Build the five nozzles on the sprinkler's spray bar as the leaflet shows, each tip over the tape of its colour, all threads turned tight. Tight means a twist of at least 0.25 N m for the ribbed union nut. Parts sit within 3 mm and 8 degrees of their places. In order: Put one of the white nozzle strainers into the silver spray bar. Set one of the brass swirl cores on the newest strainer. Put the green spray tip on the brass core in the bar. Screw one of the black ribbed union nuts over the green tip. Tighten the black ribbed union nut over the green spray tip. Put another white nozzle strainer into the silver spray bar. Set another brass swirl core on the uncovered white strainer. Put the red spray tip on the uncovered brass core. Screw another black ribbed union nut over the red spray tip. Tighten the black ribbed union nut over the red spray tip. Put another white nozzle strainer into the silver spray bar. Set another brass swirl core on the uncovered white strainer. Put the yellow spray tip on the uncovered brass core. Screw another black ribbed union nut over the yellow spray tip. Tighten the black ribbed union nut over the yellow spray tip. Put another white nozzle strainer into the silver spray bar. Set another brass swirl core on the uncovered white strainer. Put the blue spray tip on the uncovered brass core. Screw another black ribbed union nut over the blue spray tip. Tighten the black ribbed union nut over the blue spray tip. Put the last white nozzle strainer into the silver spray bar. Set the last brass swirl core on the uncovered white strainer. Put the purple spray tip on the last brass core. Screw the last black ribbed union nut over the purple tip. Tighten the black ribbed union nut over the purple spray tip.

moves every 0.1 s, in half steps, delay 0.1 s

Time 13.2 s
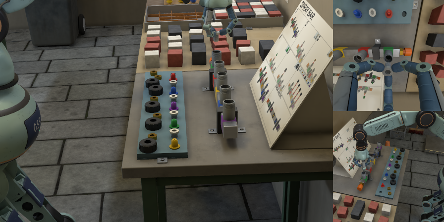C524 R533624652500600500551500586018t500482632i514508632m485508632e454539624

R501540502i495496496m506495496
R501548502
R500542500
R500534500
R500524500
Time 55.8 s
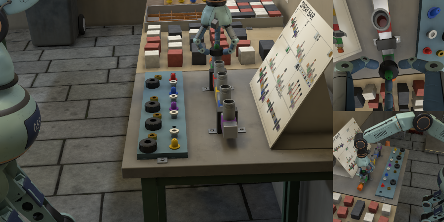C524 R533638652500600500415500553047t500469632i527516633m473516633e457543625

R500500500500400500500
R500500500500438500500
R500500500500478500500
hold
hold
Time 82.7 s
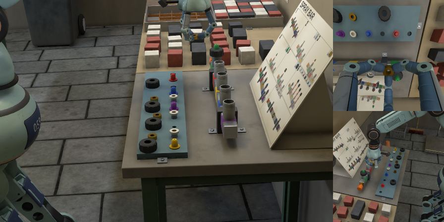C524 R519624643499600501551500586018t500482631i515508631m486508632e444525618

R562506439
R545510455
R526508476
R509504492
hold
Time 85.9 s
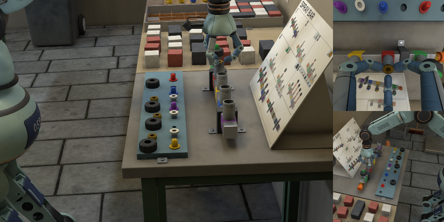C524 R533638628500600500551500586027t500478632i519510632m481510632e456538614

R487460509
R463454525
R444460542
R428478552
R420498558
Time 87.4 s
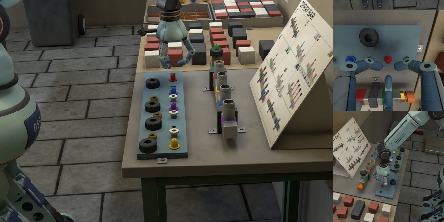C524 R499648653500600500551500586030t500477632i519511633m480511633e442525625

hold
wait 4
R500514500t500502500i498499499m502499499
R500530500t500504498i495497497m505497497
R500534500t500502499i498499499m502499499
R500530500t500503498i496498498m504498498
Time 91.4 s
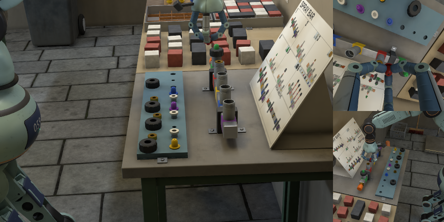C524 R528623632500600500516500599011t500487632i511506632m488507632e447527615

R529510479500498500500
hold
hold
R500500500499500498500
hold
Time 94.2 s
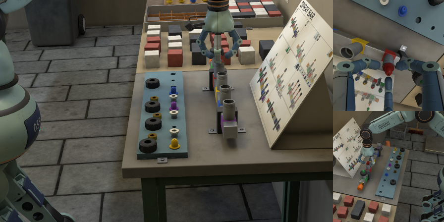C524 R533635628500600500514500599043t500470633i525514632m475515632e455536614

Rt500500499
R500490500
R500474500
R484460504
R459456511502498501500
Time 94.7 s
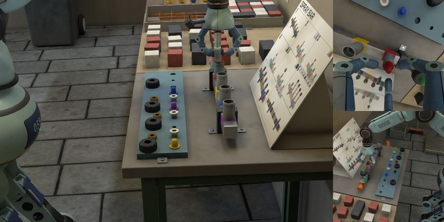C524 R533633628500600500514500599047t500468632i527516632m472516632e454535614

R434462518500492500500
R416478523500486500500
R407494525499482502500
R405502526499480502500
R409508525499478502500
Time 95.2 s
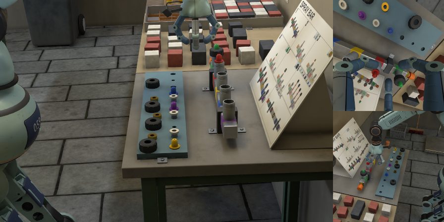C524 R514625633501600500504500600047t500468632i527516632m472516632e440520614

R407518525499476502500
R414532522499478502500
R420546522502478501500
R438560519502482501500
R457572512499484502500
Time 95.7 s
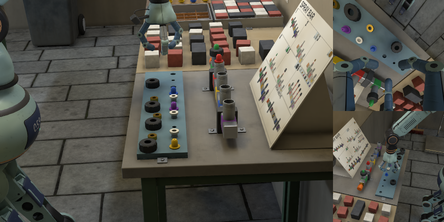C524 R490632640501600500483500599047t500468632i527516632m472516632e429512615

R473570507499488502500
R489552503
R498530501
R498514499
hold
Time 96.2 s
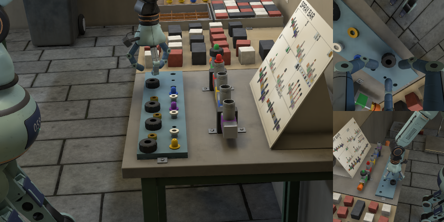C524 R483647642500600500475500597048t500468632i527516632m472516632e434517619

hold
hold
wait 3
R500514500
R500528500
R502534501
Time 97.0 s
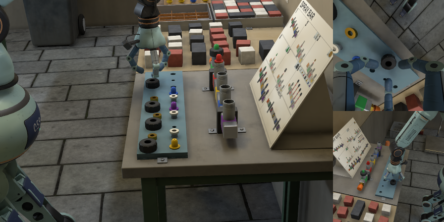C524 R483650642500600500475500597048t500468632i527516632m472516632e435517619

R502532501
R500526500
R500520500
R498514499
R500508500
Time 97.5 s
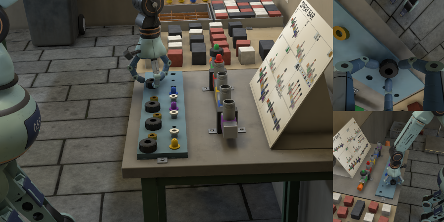C524 R483657642500600500475500597048t500468632i527516632m472516632e440522621

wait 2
R500500500
hold
Rt500504500i496498500m504498500
hold
Rm504498500
Rt500506500i496498500m504498500
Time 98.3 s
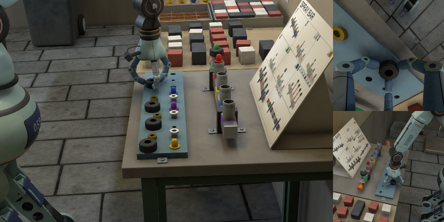C524 R483658642500600500475500597042t500471632i525514632m475515632e440522621

Rt500503500i500500501m499500500
Rt500503498i496498498m504498498
Rt500505497i492495495m508495495
Rt500508496i489493493m512493493
R500498500m511493494
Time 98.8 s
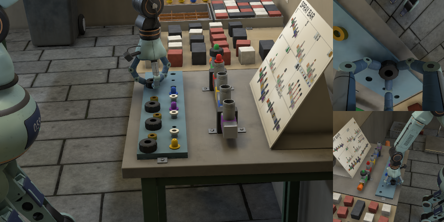C524 R483658642500600500475500597038t500474632i523514632m477514632e440522621

R500480500i490494495m510494495
R500458500
R502430499500494500500i490495495
R507412498500488500500
R521408494500478500500
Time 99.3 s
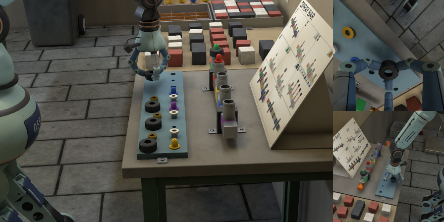C524 R484649642500600500473500596037t500474632i523513631m477514631e435517619

R534414491500468500500
R548432487500464500500
R556450485500464500500
R561466483498464499500
R566476482498464499500
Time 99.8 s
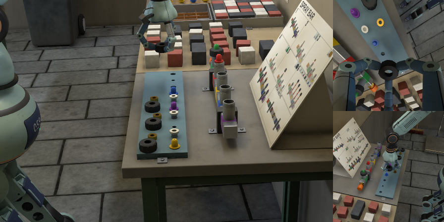C524 R494628639500600501447499585037t500474632i523513631m477514631e429512614

R570484481500464500500
R572492482500464500500
R575496480500462500500
R580500478499464498500
R584502477499466498500
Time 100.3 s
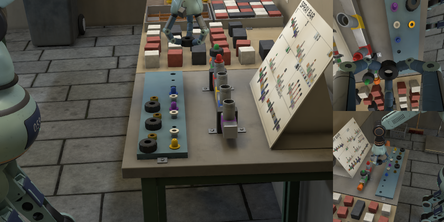C524 R513624634499600500421499562037t500474632i523513631m477514631e439520614

R584504477501470498500
R568508483500480500500
R546510486t500508496i490495496m509494496
R523506494501498498500
hold
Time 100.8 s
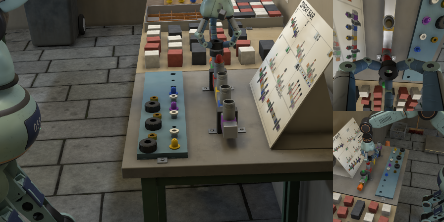C524 R532625628499600500410499543037t500474632i523513631m477514631e452533613

hold
hold
hold
hold
hold
R500518500
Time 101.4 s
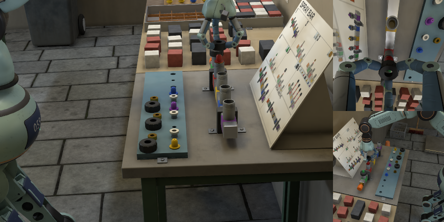C524 R533626628500600500410500543037t500474632i523513632m477514632e453533613

R500536500
R500540500
R500536500
R500530500
R501522498
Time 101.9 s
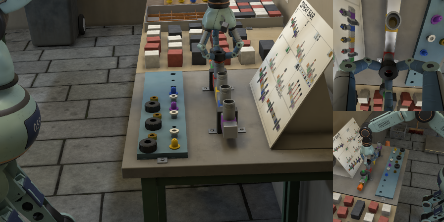C524 R533634628500600500410500543037t500474632i523513632m477514632e455536613

R501514498
R500508500
R500504500
R500502500
hold
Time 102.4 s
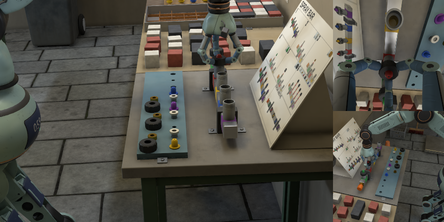C524 R533637628500600500410500543037t500474632i522514632m477514632e456537614

hold
R500500500500544500500
R500500500500586500500
R500500500500602500500
R500500500502602501500
R500500500502604501500
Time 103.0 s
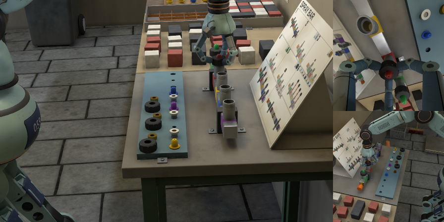C524 R533637628500600500450500587037t500474632i523513632m477514632e455537614

R500502500502604501500
R500502500499602502500
R500500500499602502500
R499500502502602501500
R499500502502602501500
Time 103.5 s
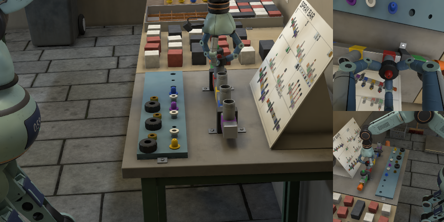C524 R533637628500600500544501590037t500474632i523513632m477514632e456537614

R500500500500602500500
R502500501500602500500
R502500501502602501500
R502502501502602501500
R502502501500604500500
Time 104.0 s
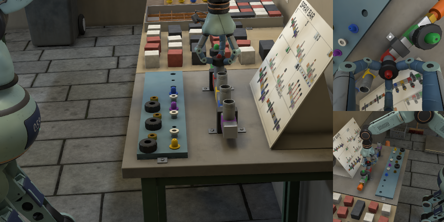C524 R533637628500600500599500515037t500474632i523513632m477514632e456538614

R502500501500604500500i489496495
R502500501500602500500
R502500501500604500500
R502500501500604500500
R502500501500602500500
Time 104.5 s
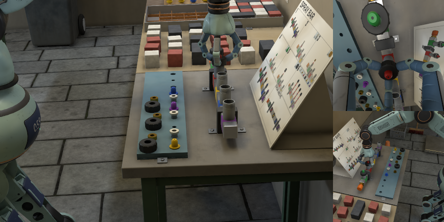C524 R533637628500600500568500427037t500474632i522514632m477514632e456538614

R502502501502604501500
R500502500502604501500
R500500500500604500500
R500500500500602500500
R500500500500602500500
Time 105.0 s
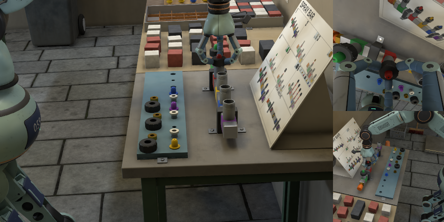C524 R533638628500600500478500402037t500474632i522514632m477514632e456537614

R500500500499604502500
R500502500502604501500
R500500500502596501500
R500500500500560500500
R500500500500520500500
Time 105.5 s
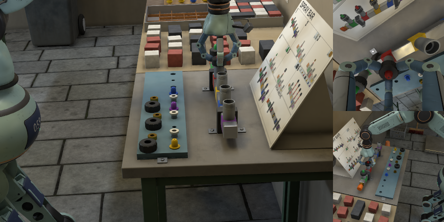C524 R533638628500600500409500458037t500474632i522514632m477514632e456538614

hold
hold
R500500500500492500500t500504498i495497498m505497498
R500500500498484499500t500500501i499500500m501500500
R500500500498478499500t500498500i502501500m499501500
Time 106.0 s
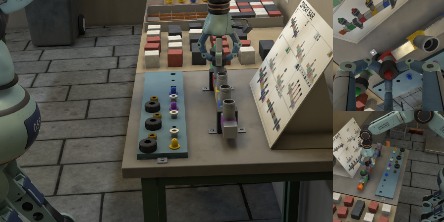C524 R533638628500600500409500458037t500474632i522514632m476514632e456537614

R500502500500468500500t500496500i504502500m497502500
R500502500500440500500m497502500
R500500500500410500500t500497500
R500500500500394500500m499501500
R500500500500394500500i501500500
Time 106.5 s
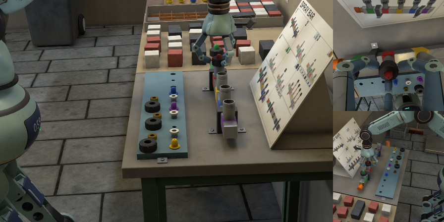C524 R533638628500600500446500416046t500469633i526516632m473516633e456538614

R500500500500392500500t500499500
R500500500500392500500
R500500500498392499500
R500500500499394498500
R500500500500392500500
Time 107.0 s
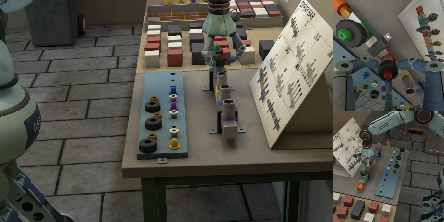C524 R533638628500600500543500410047t500468633i527516632m473516633e456538614

R500500500500392500500
R500500500500394500500
R500500500500394500500
R500500500500392500500
R500500500500392500500
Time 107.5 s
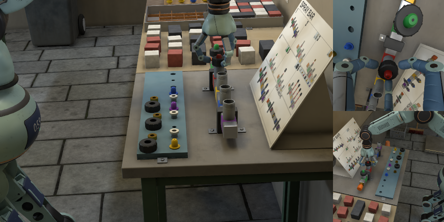C524 R533638628500600500599500489047t500468633i527516632m473516633e456538614

R500500500498392499500
R500500500498394499500
R500500500500394500500
R500500500500392500500
R500500500500392500500
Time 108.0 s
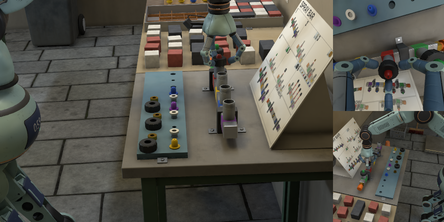C524 R533638628500600500561500579047t500468633i527516632m473516633e456538614

R500500500500392500500
R500500500500392500500
R500500500499392498500
R500500500499392498500
R500500500500392500500
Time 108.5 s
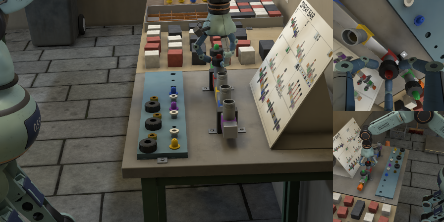C524 R533638628500600500464500593047t500468633i527516632m473516633e456538614

R500500500500394500500
R500500500500394500500
R500500500498394499500
R500500500499400498500
R498500499500438500500
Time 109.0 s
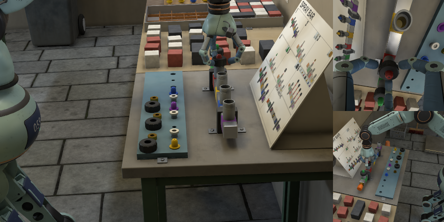C524 R533638628500600500402500520047t500468633i527516632m473516633e456538614

R500500500500478500500
hold
R500500500
Rt500504500i496497500m504497500
R500500500500504500500
R500500500500514500500m504497500
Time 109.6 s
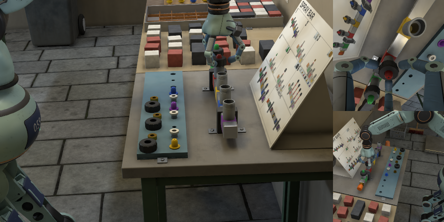C524 R533638628500600500400500502046t500469633i526516632m473516633e456538614

R500500500500552500500t500506500m502499500
R500500500502590501500i501500500m500500499
R500500500502606501500t500501499i498499499m503498499
R500500500500610500500t500503497i492496496m507495496
R498500499499610502500t500506496i488494494m511493494
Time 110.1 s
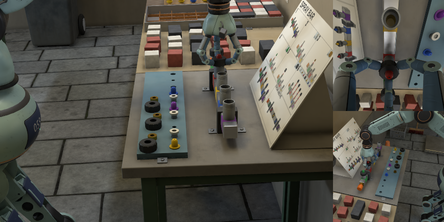C524 R533638628500600500418500557039t500474633i525514633m476514633e456537614

R500500500502610501500t500508496i488494494m511493494
R500500500502610501500
R500498500500610500500
R500498500499612502500
R500500500502608501500
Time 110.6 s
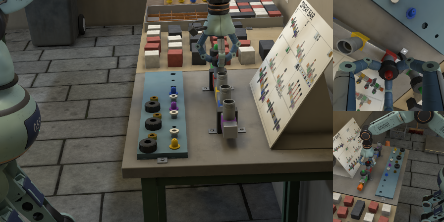C524 R533638628500600500507500600037t500474632i523513632m477513632e456538614

R500500500502610501500
R500498500500610500500
R500498500500610500500
R500500500502610501500
R500500500502610501500
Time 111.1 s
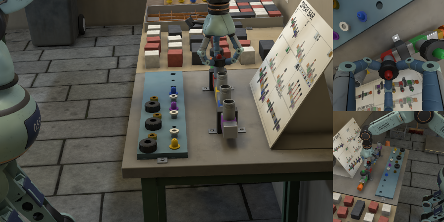C524 R533638628500600499590500545037t500474632i523513632m477513632e456538614

R502498501500610500500
R502498501500610500500
R500500500502612501500
R500500500502610501500
R500498500500608500500
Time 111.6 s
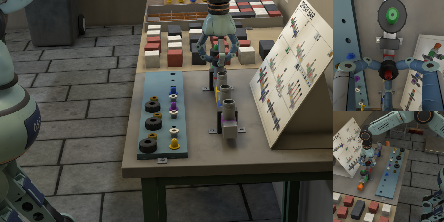C524 R533638628500600500583500445036t500474632i523513632m477513632e456538614

R500498500500610500500
R502500501500610500500
R501498498500612500500
R500498500500610500500
R500500500500610500500i489495494m511495495
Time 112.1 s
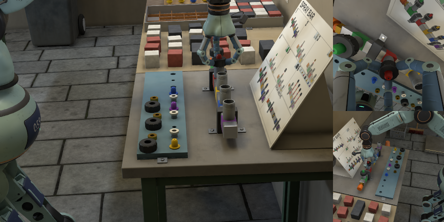C524 R533638628500600500495500400036t500474632i523513632m477513632e456538614

R500500500500608500500
R501498498500608500500
R501498498500602500500
R500500500500564500500
R500498500500522500500
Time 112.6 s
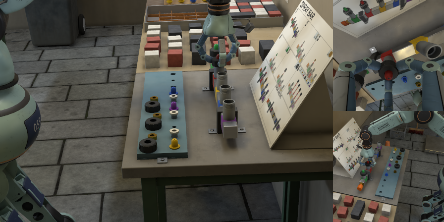C524 R533638628500600500412500452036t500474632i523513632m477513632e456538614

hold
hold
hold
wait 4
R500496500500492500500t500504498i494497497m506497498
R500496500500484500500t500499500i499500500m501500500
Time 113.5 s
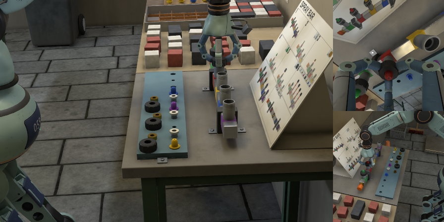C524 R533638628500600500408500460037t500474632i523513632m477513632e456538614

R501498498500478500500t500498500i502501500m498501500
R500498500500470500500t500496500i504501500m497502500
R500500500500440500500t500496500i503501499m497502499
R500500500498408499500
R498500499498394499500i501501500m499501500
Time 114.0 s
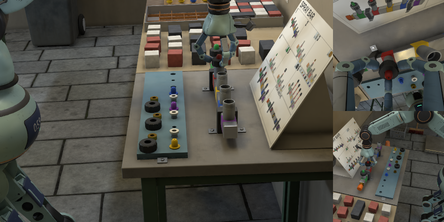C524 R533638628500600500431500427045t500469632i526515632m474515632e456538614

R498500499500394500500
R500500500500392500500
R502500501500394500500
R500500500500394500500
R500502500500394500500
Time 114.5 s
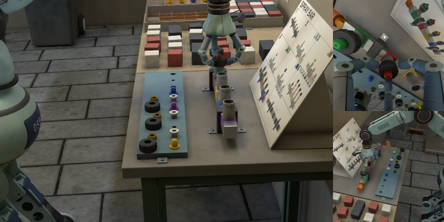C524 R533638628500600500525500403047t500469633i527515632m473516633e456538614

R500500500500392500500
R500500500500392500500
R500500500500392500500
R500500500500392500500
R500500500500392500500
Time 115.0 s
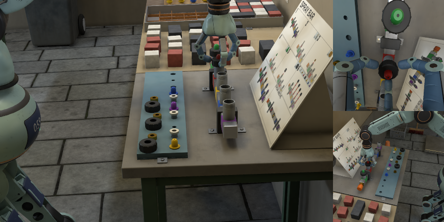C524 R533638628500600500595500470047t500469633i527515632m473516633e456538614

R500500500501392498500
R500500500501394498500
R500500500498392499500
R500500500498392499500
R500500500500392500500
